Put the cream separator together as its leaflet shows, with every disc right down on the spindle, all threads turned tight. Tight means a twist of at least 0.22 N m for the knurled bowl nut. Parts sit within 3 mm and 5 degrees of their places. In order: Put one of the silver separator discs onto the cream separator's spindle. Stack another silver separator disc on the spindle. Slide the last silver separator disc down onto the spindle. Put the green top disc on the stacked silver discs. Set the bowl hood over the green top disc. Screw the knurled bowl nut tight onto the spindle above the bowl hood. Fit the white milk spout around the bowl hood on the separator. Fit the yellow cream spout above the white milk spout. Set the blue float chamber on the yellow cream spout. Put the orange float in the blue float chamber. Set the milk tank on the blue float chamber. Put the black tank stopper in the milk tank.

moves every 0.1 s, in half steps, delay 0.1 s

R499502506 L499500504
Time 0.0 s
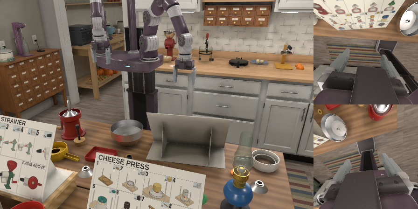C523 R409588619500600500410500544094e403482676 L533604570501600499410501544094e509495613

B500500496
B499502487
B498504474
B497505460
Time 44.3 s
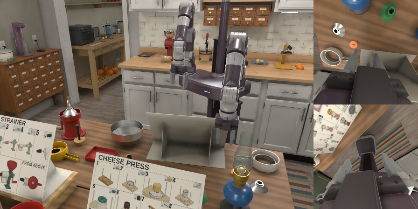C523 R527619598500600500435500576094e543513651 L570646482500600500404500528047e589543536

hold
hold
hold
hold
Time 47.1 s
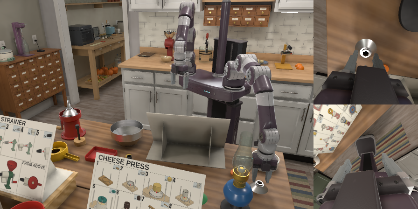C523 R528619597500600500435500576094e543513651 L611687467500600500402500519047e610576517

L501518504
L501508504
hold
hold
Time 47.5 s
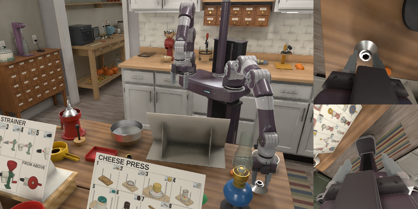C523 R528619597500600500435500576094e543513651 L611691467500600500402500520047e611580516

L499498506500500500460
L499498506500500500460
L501500504500500500471
hold
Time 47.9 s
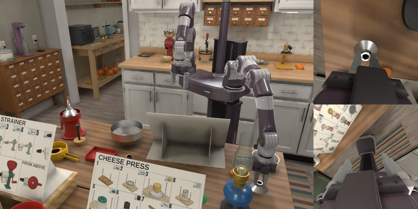C523 R528619597500600500435500576094e543513651 L611691467500600500402500520027e610580516

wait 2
L501484504
L501464504
L499440506
L497422507
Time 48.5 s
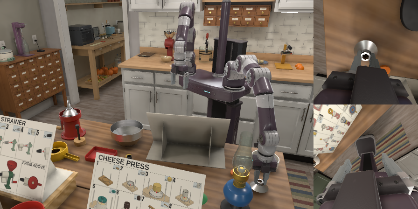C523 R528619597500600500435500576094e543513651 L611687466500600500402500519027e611577517

L490410507500502500500
L481406508
L473404510500504500500
L470406513
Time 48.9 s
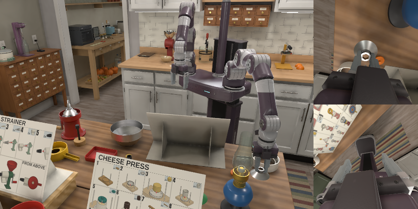C523 R528619598500600500435500576094e543513651 L609669467500600499402500520027e609562521

L467410515503504501500
L465410516503506501500
L465416516503506501500
L468426516500504500500
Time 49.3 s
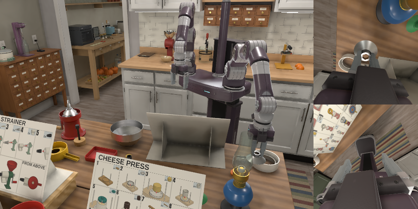C523 R528619597500600500435500576094e543513650 L602650470500600499403500524027e605548528

L476444514500504500500
L483464511
L493484507
hold
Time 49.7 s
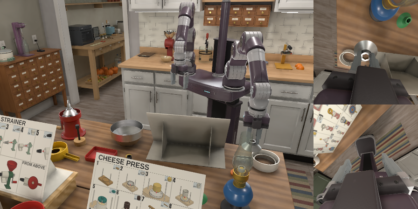C523 R528619598500600500435500576094e543513650 L597638472500600500404500526027e603541533

hold
hold
B500500499
B504496492
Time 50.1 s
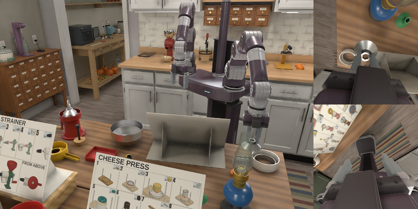C523 R528619598500600500435500576094e543513651 L596637472500600500404500526027e603541534

B511489480
L493498504 B518481466
B524473452
B529467441
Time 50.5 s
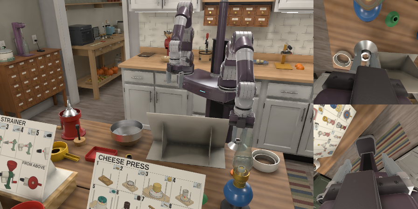C523 R518619603499600500441500581094e537513654 L577637472499600500406499534027e590541534

B534462433
B536459428
B536459428
B535460430
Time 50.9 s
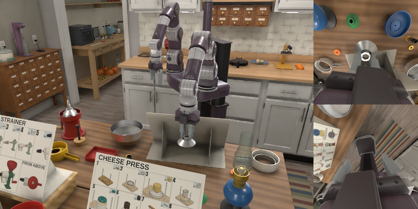C523 R486619625500600500462500592094e517513671 L513637485500600500416500554027e538540542

B533463433
B528468442
B524473452
B518481465
